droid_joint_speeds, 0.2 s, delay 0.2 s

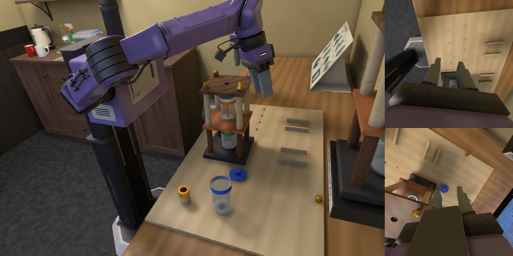R joints 122 24 75 77 -39 -105 46, 590 -100 319, 24 0 -97, 59 -80 15, 38. L joints 115 65 85 112 -27 -128 -10, 444 270 263, 0 0 -100, 97 -26 0, 38. Torso joints 715. Base. Camera 696 -769 627, -38 76 -53, 92 39 -10

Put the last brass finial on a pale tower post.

[-0.34, 0.16, -0.24, 0.11, -1.04, 0.93, 0.54, 0.60, -0.02, 0.02, 0.00, 0.02, -0.03, 0.02, -0.02, 0.59, 0.008, 0.000, 0.000, 0.00]
